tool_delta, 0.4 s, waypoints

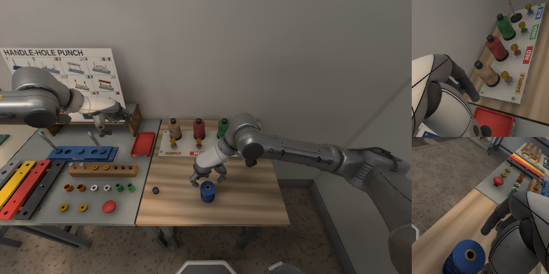R 9 544 276, 3 99 -14, -99 0 -16, 41, tips 13 11 130, 16 90 131, 7 47 80, -11 44 72. L -300 426 414, 0 100 0, -71 0 -71, 24, tips 15 -23 122, 17 -79 124, 7 -47 80, -11 -43 71. Base. Head 0 48. Camera 649, 0 74 67, 100 0 0

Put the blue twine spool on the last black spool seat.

R498503534499499499501t500500500i500500500m500500500r500500500 L500500500500500500501t500501500i500500500m500500500r500500500 B500500500
